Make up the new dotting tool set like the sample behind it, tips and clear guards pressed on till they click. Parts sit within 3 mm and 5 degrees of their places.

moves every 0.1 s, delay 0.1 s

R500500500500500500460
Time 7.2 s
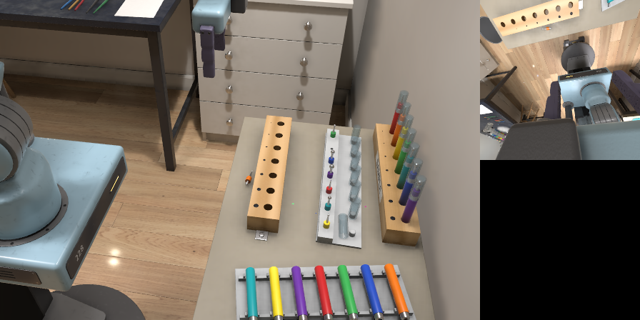C542 R487588413499600501485500401072e412515394

R502503497501502501460
R505509492502505502460
R509516487504508503460
R512520483505510504500
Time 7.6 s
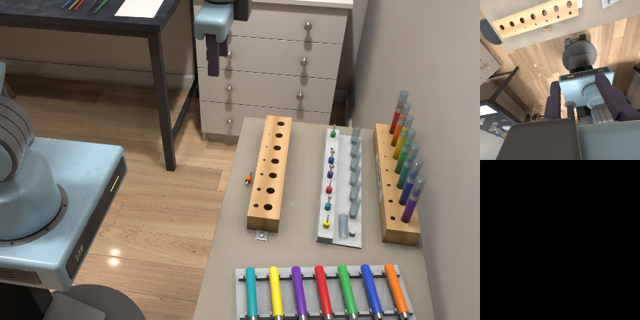C542 R489591411497600503480502402043e413515394

R514523480506512505500
R514523480506512506500
R514523479506512506500
R514523480506512505500
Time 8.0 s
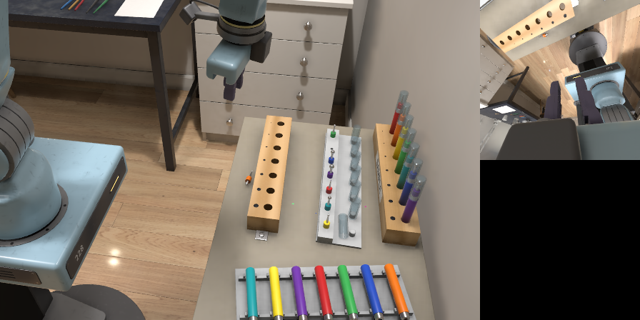C542 R494600403491599513463508408022e423518392

R514523480506512505500
R514523480505512505500
R515523480505512505500
R514523480506512505500
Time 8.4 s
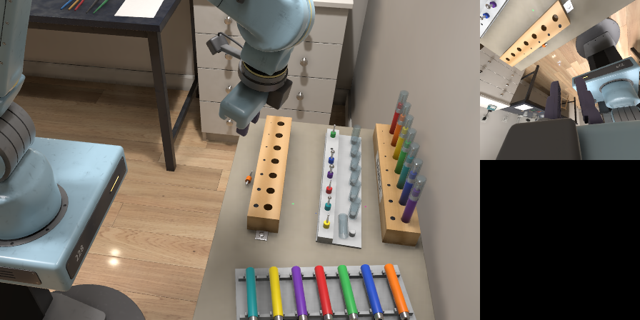C542 R501610394486596523446512417022e435522388

R514523480506513505500
R514523480506513505500
R514523480506512505500
R515523480506512505500
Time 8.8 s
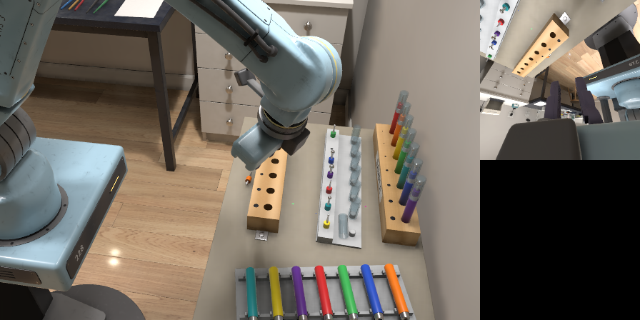C542 R507620385485593535430514430022e447528382

R515522480506512505500
R514522480506512505500
R514523480506512505500
R515523481505512505500
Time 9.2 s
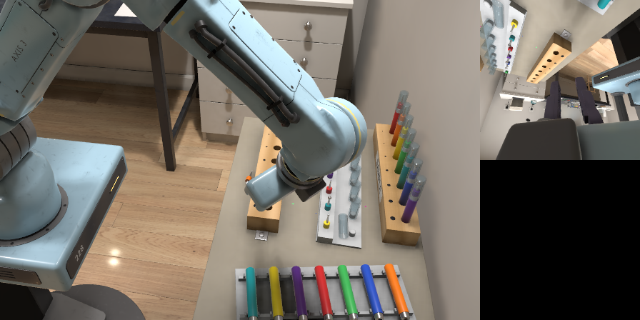C542 R514632375485587547416514448022e460540371

R515522481505512505500
R515522480506512505500
R515523480506512505500
R515523480506513505500
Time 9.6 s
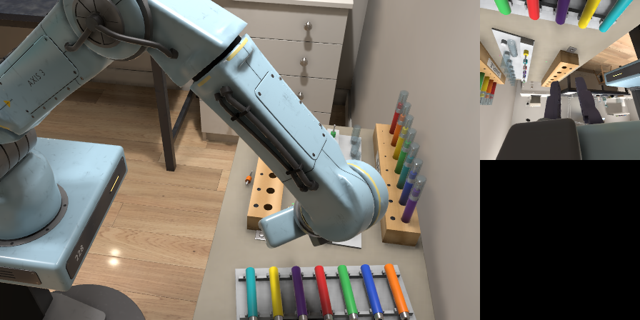C542 R520640367487582556408511463022e466548365

R515522480506513505500
R515522480506512505500
R515522480506512505500
R515523480506512505500
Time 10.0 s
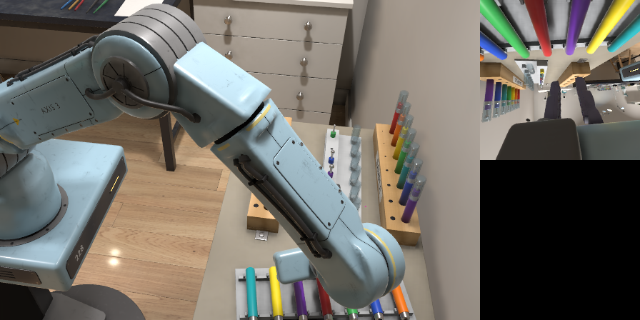C542 R528651358493575566401505484022e474564354

R513519483505511504500
R510515487503509503500
R506509492502505502500
R502504497
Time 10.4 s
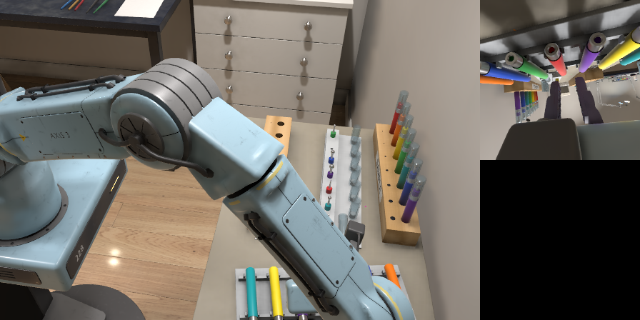C542 R532658352498571571400500497022e477574349

hold
hold
hold
R502505500
R503511501
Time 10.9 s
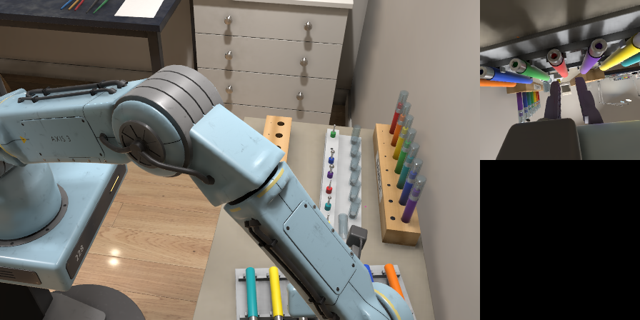C542 R532658351498571571400500497022e477574348

R503514501
R501512500
R500511500
R500509500
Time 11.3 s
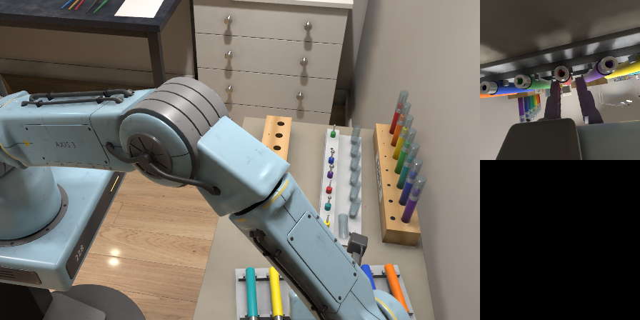C542 R533663352498571571400500497022e479578348

R499505500
hold
hold
R500500500500500500478
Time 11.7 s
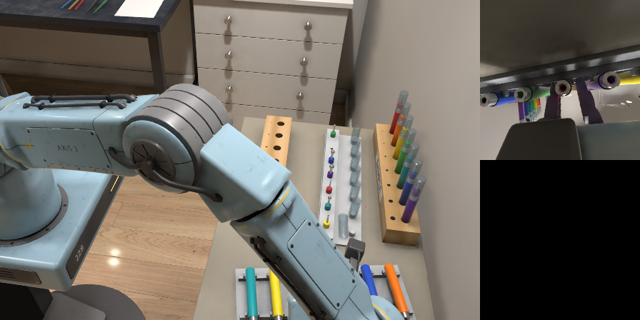C542 R533666352498571571400500497022e479579348

hold
hold
hold
hold
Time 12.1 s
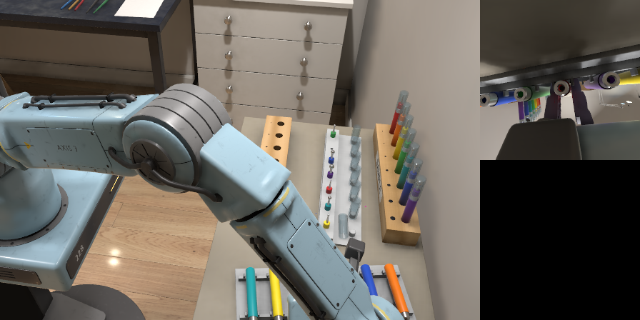C542 R533666352498571571400500497015e479579348

hold
R500490500
R500481502499500499500
R498476512495497497500
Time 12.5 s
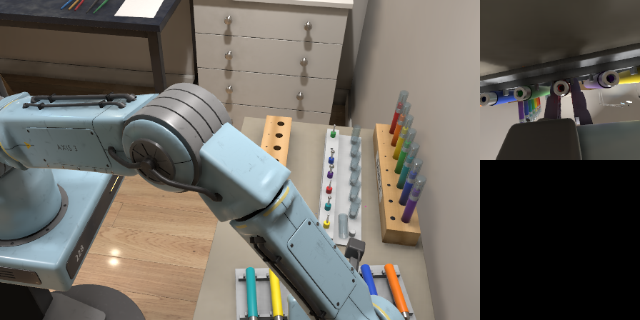C542 R533663352498571571400500497014e478576348

R497477524492495495500
R496478533489493493500
R495480536486492492500
R495481538486492492500
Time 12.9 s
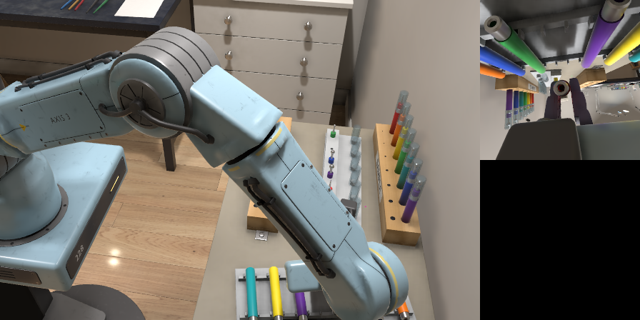C542 R532654361499578562401507490014e476564358

R496482539486492492500
R496482539486492491500
R495481538486492491500
R495481537486492492500
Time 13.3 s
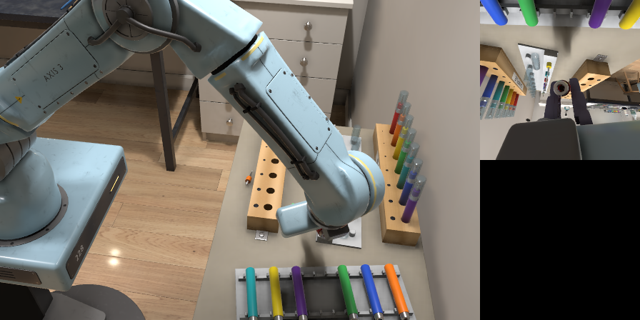C542 R530647377503590544404516476014e470548375

R496481538486492492500
R497483539486492491500
R496484538486492491500
R496488538486492492500
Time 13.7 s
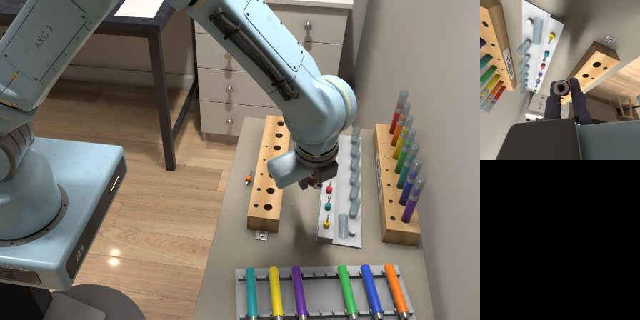C542 R528638394511596525411521460014e461538392

R496492539486492492500
R496496539486492491500
R496500538486492491500
R496504538486492491500
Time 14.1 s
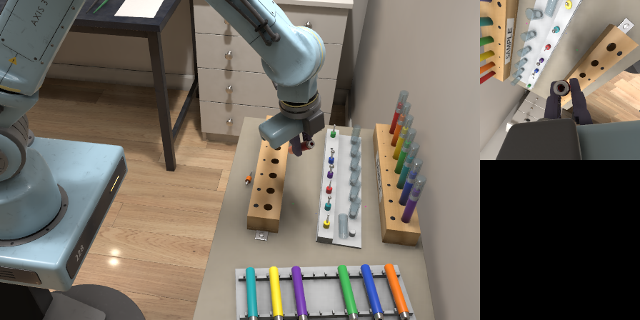C542 R526635412523597504420522443014e451533414

R496507539486492492500
R496509539486492492500
R496509539486492491500
R495509539486492491500
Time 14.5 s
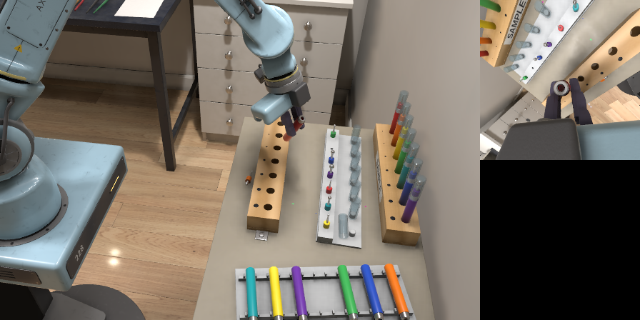C542 R524638429536593488431517430014e444538436

R495509539486492491500
R496509539486492491500
R496509540486492491500
R496508538487492492500
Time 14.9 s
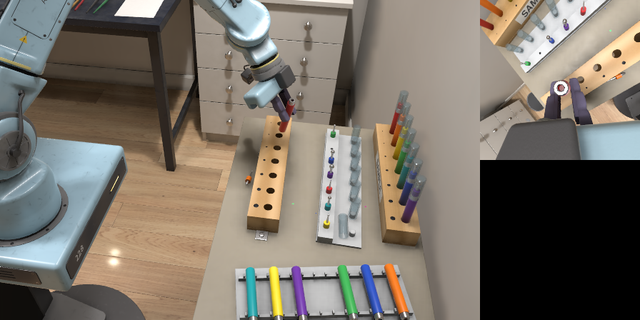C542 R523641444548584475440511420014e436547455

R496507535488493492500
R497506528490495493500
R498505519493496496500
R500502508497498498500
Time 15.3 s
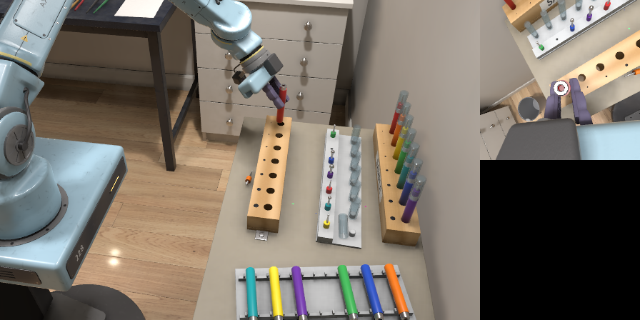C542 R521644460561572466450501413014e422563475

hold
hold
hold
R501503498499500501500
R503505496
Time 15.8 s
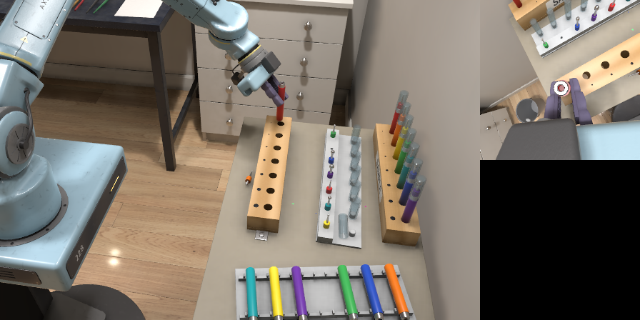C542 R522644461562571466451500413014e422564475

R503506497
R501507499
R500509500
R500511500
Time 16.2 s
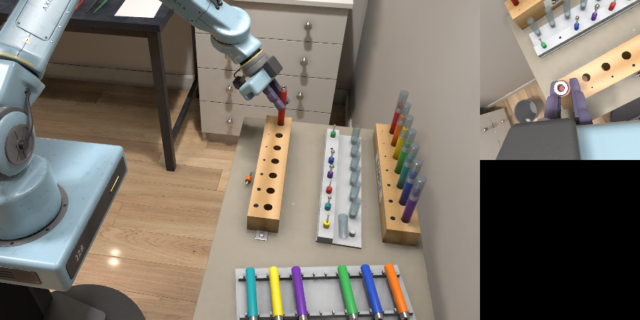C542 R522647460561571465451499413014e424566476

R499513500
R499514500
R500512500
R500508500
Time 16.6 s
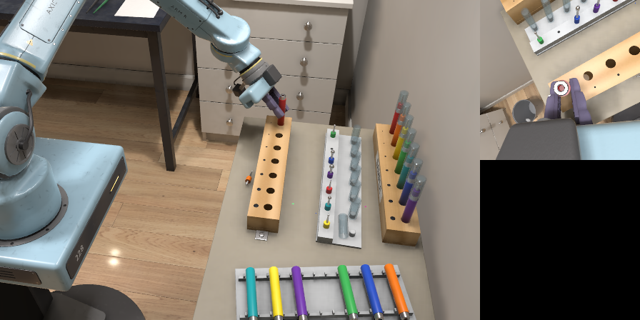C542 R522652460562570465451499413014e424570478

R500504500
hold
hold
R500500501500500500510
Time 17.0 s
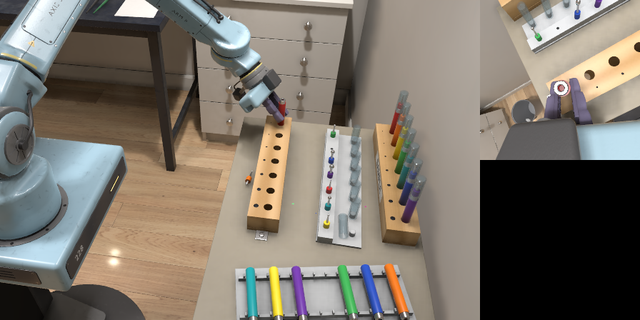C542 R522654460562571465451499413014e425571478

R501500502500500500509
R501500502
hold
hold
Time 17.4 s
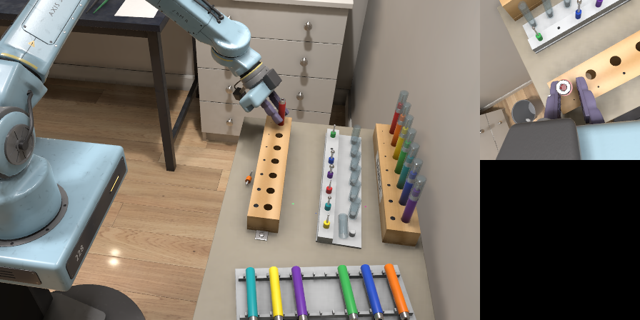C542 R523654461562571465451499413023e425572478

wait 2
R494493503
R486484508
R479476512
R476471512
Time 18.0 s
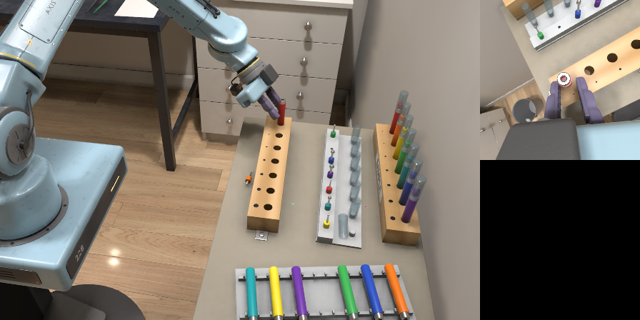C542 R520651462562571465451499413023e422569478

R478467503503502501500
R484467491507505503500
R500477472510507504500
R514489459512508505500
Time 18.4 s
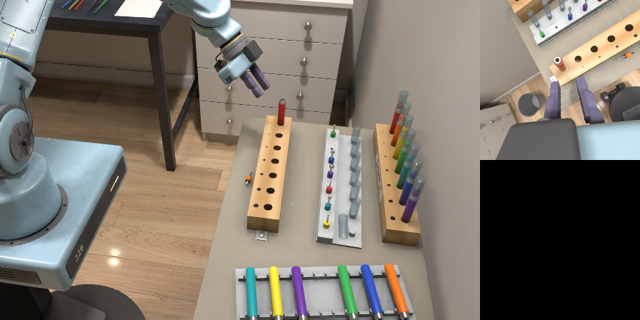C542 R510636462558575468447504415023e415553469

R522495453514508506500
R522495452514508506500
R521496452513508505500
R521496453513508505500e536481451
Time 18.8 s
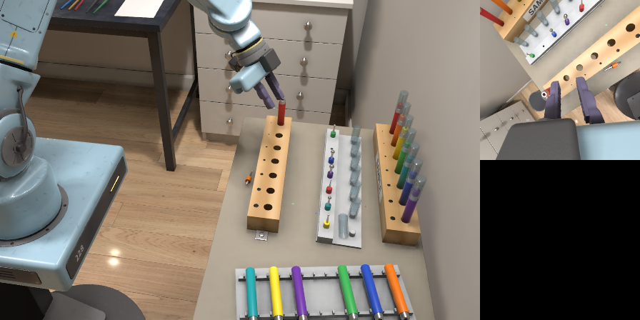C542 R519634442548585477436516424023e432540449

R521496453514508506500e533486453
R522495453514508506500e531491456
R522498453513508505500e529496460
R520501455513508505500e529501462
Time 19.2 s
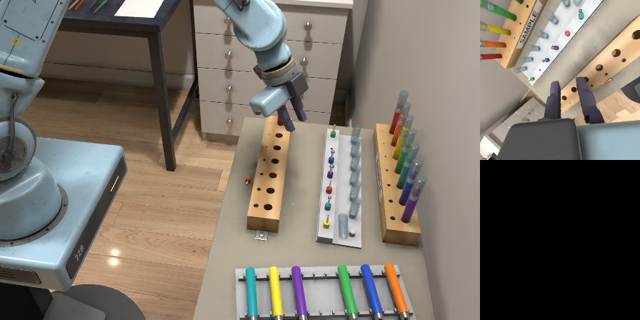C542 R528632421539592490426525437023e446536430

R520505455513508506500e530504460
R521508455513508506500e531507457
R521513455513508505500e532512457
R520516455513508505500e532516458
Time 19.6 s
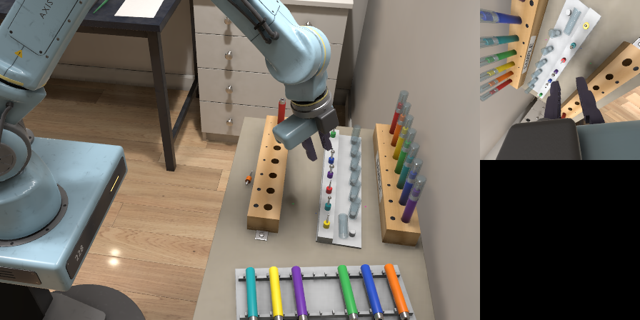C542 R536634404532595502418529450023e456538416

R520518455513507505500e531520459
R520519455513507505500
R520519455513508505500
R520519455513508505500
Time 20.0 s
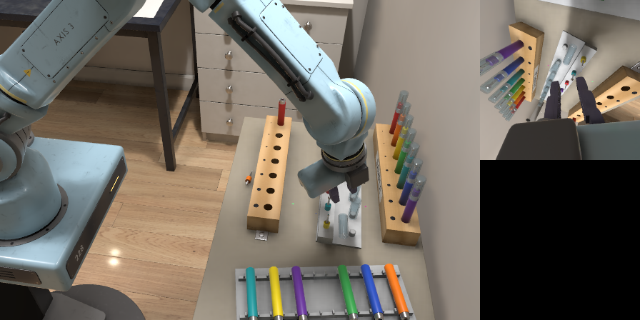C542 R546643382525595520410531468023e473550394

R520519455513508505500
R520519455513508505500
R520519456513508505500
R519518458512508505500
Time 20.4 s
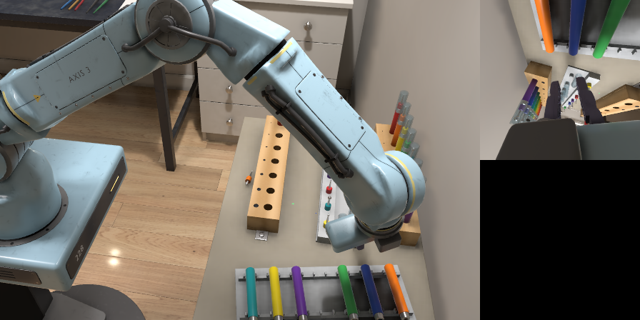C542 R555651362521591535405528485023e483567375

R515514466510506504500
R511510476507504502500
R507505487504502501500
R503502495
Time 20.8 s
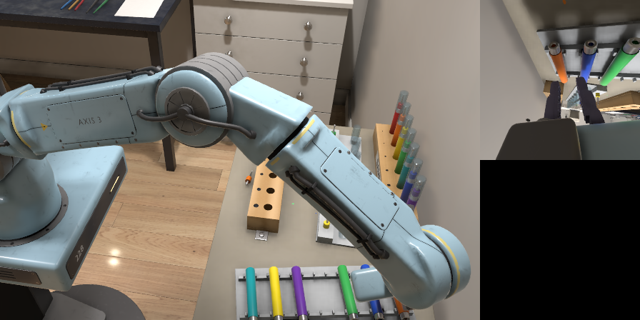C542 R561657349520587546403524496023e486581363

hold
hold
R502505501
R505511502
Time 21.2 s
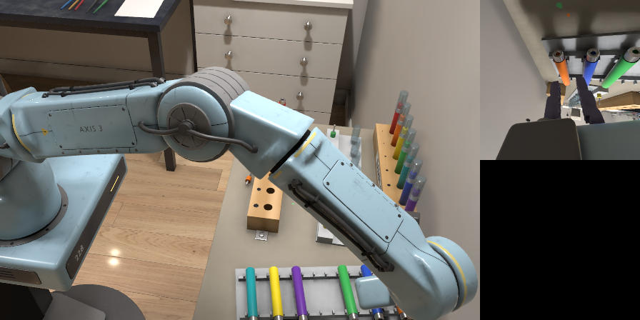C542 R561657349520587546403524496023e486582362

R505514502500501500500
R504512501
R503510500
R502509500
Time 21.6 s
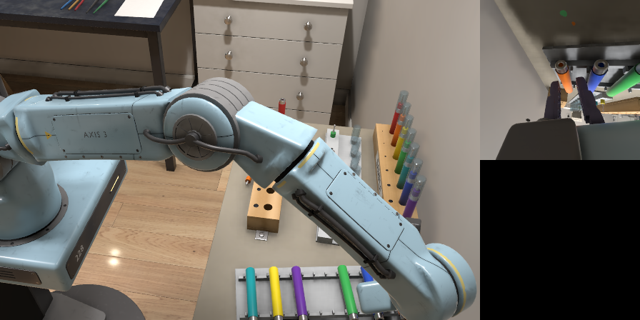C542 R563663349520587546403524497023e488587362

hold
R499501500
R499501500500500500477
hold
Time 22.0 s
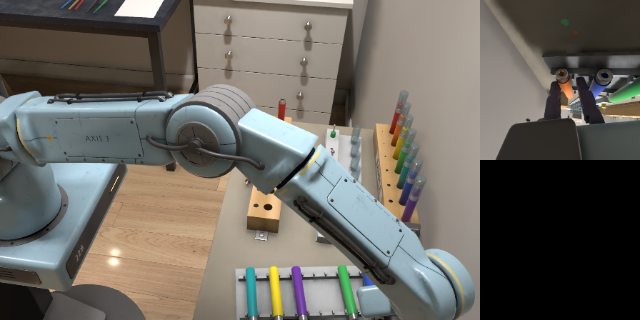C542 R563664349520587546403524497023e488588362

hold
hold
hold
hold
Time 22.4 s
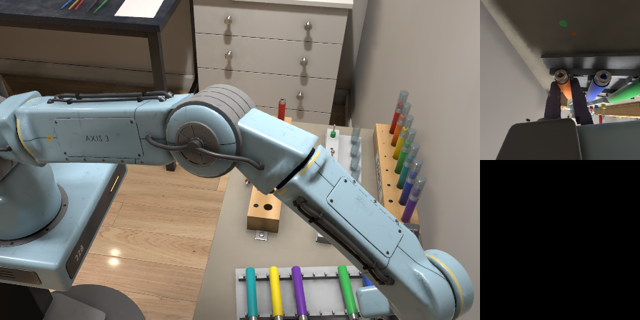C542 R563664349520587546403524497015e488588362

R498491500
R495483501500499500500
R492480507497495498500
R491483514494490497500
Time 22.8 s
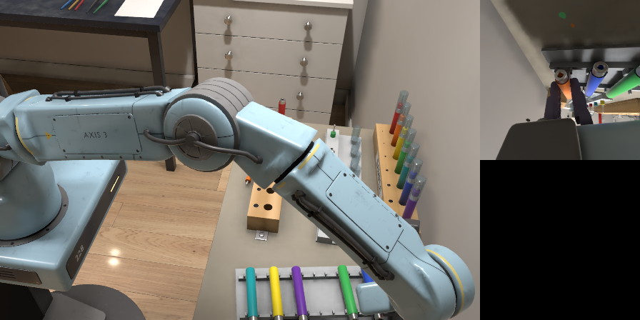C542 R562660350520587546403524495015e487581364

R490484519492486496500
R489484521492484496500
R490485522492484495500
R490487523492484494500
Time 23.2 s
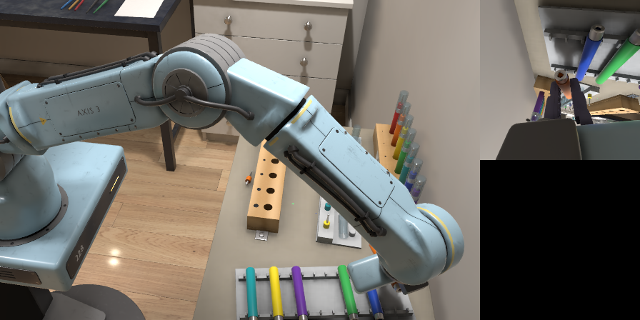C542 R557653358517590539408529472015e483569372

R490488524492484493500
R490487524492485493500
R490487524492485493500
R490486525492485492500
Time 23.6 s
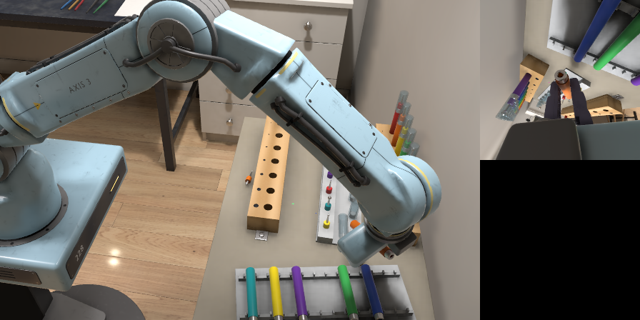C542 R554648367518593533419533451015e480561378

R489485526492485491500
R489485526492486491500
R489485528492486491500
R489484530492486490500
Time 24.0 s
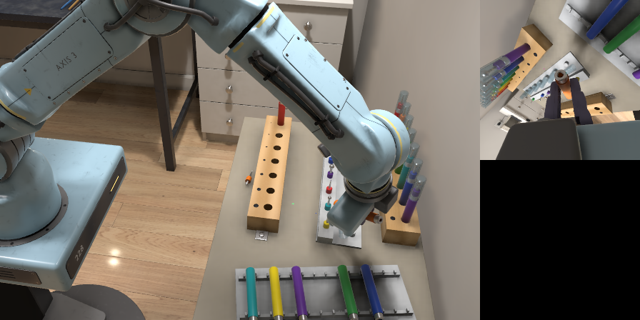C542 R548641380524594525439535428015e470547387

R488484532492488488500e477476518
R488485533493489487500e476477517
R487488535492490487500
R486490537492491486500
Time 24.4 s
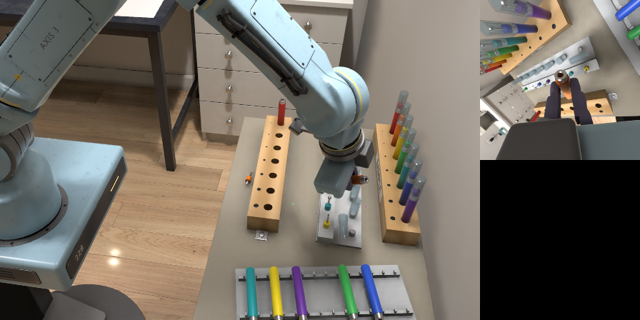C542 R543635394537591519461534415015e460537394

R485494540491494485500
R485498540491497484500
R485502542491499484500
R485505540490502485500
